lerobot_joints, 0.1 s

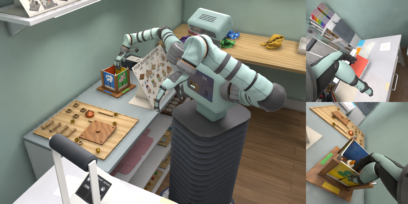R joints 115 139 -142 65 -55 70 75, 148 -725 138, 0 -1 -100, 98 18 -1, 14, tips 13 26 105, 20 52 105, 5 52 105. L joints 114 80 -65 97 131 -113 82, 470 259 512, 0 0 -100, -100 0 0, 81, tips 13 10 103, 18 -89 104, 3 -90 105. Torso joints 308. Base. Camera 952 886 1036, -46 -69 -55, -83 55 0
{"right_j1.pos": 115.5, "right_j2.pos": 138.7, "right_j3.pos": -142.2, "right_j4.pos": 64.7, "right_j5.pos": -54.9, "right_j6.pos": 70.0, "right_j7.pos": 75.4, "right_grip.pos": 17, "right_thumb_x.pos": 12.6, "right_thumb_y.pos": 26.0, "right_thumb_z.pos": 104.8, "right_index_x.pos": 19.9, "right_index_y.pos": 51.9, "right_index_z.pos": 105.3, "right_middle_x.pos": 5.4, "right_middle_y.pos": 52.5, "right_middle_z.pos": 105.3, "left_j1.pos": 113.8, "left_j2.pos": 79.6, "left_j3.pos": -65.0, "left_j4.pos": 96.6, "left_j5.pos": 130.8, "left_j6.pos": -113.1, "left_j7.pos": 81.5, "left_grip.pos": 100, "left_thumb_x.pos": 12.7, "left_thumb_y.pos": 10.3, "left_thumb_z.pos": 103.3, "left_index_x.pos": 17.8, "left_index_y.pos": -89.0, "left_index_z.pos": 104.3, "left_middle_x.pos": 3.4, "left_middle_y.pos": -89.5, "left_middle_z.pos": 105.2, "t1.pos": 308.1, "forward.pos": 0.0, "left.pos": 0.0, "turn_left.pos": 0.0}

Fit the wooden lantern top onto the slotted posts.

{"right_j1.pos": 114.3, "right_j2.pos": 138.6, "right_j3.pos": -140.9, "right_j4.pos": 65.0, "right_j5.pos": -55.0, "right_j6.pos": 70.4, "right_j7.pos": 75.6, "right_grip.pos": 17, "right_thumb_x.pos": 12.4, "right_thumb_y.pos": 26.5, "right_thumb_z.pos": 104.7, "right_index_x.pos": 20.1, "right_index_y.pos": 52.0, "right_index_z.pos": 105.1, "right_middle_x.pos": 5.4, "right_middle_y.pos": 52.8, "right_middle_z.pos": 105.2, "left_j1.pos": 113.8, "left_j2.pos": 79.6, "left_j3.pos": -65.0, "left_j4.pos": 96.6, "left_j5.pos": 130.8, "left_j6.pos": -113.1, "left_j7.pos": 81.5, "left_grip.pos": 100, "left_thumb_x.pos": 12.7, "left_thumb_y.pos": 10.3, "left_thumb_z.pos": 103.3, "left_index_x.pos": 17.8, "left_index_y.pos": -89.0, "left_index_z.pos": 104.3, "left_middle_x.pos": 3.4, "left_middle_y.pos": -89.5, "left_middle_z.pos": 105.2, "t1.pos": 308.1, "forward.pos": -0.1, "left.pos": 0.0, "turn_left.pos": 0.0}
